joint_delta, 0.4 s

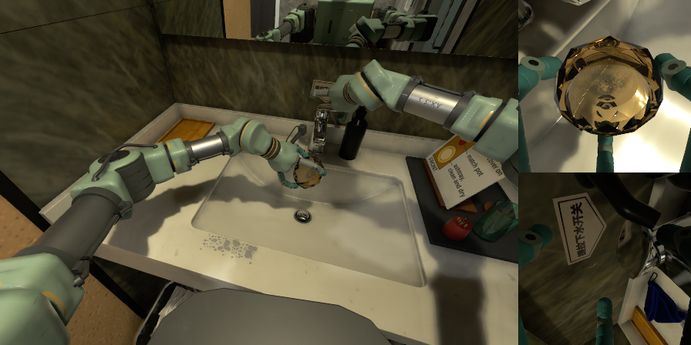R joints 96 25 -93 76 -149 59 82, 790 -118 198, 86 13 -50, -48 55 -68, 104, tips 0 -60 146, 52 30 147, -52 30 147. L joints 76 20 -81 76 -104 50 -84, 644 -59 29, 29 -69 -66, -57 -68 46, 95, tips 0 57 147, 44 -25 147, -51 -28 147. Torso joints 252. Base. Head 8 42. Camera 111 11 493, 73 10 -67, 14 -99 0

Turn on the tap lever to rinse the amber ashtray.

R500501500501499500501501t500499501i501500500m499500500 L510440514378545515417485t500483499i478514495m527514496 B500500500
